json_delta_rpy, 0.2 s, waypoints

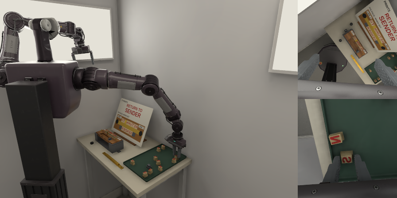R 231 -690 36, 0 0 -100, 72 70 0, 28. L 452 -42 613, 13 -9 -99, 9 -99 10, 110. Base. Camera -885 -577 738, 96 6 -28, 6 -100 -1

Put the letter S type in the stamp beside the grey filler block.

{"right": {"position": {"x": 0.1, "y": -1.5, "z": -5.4}, "rotation": {"roll": 0.1, "pitch": 0.1, "yaw": 0.0}, "grip": 0.13}, "left": {"position": {"x": 0.0, "y": -0.4, "z": 0.0}}}
